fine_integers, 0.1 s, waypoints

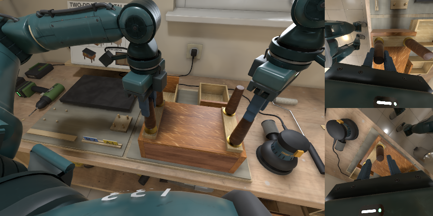R 413 -51 293, 0 -1 -100, -91 41 -1, 44. L 344 195 255, 0 0 -100, 100 3 0, 27. Base. Head 26 45. Camera 102 36 541, 63 31 -71, 44 -90 0
41339,-5051,29272,17044,-26379,104,4442,34435,19480,25460,21905,22516,-35,2664,0,0,0,4552,7865

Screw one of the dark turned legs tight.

41317,-5008,28771,16889,-26435,57,4442,34442,19494,25491,21906,22517,-32,41,27,-13,2,4520,7859
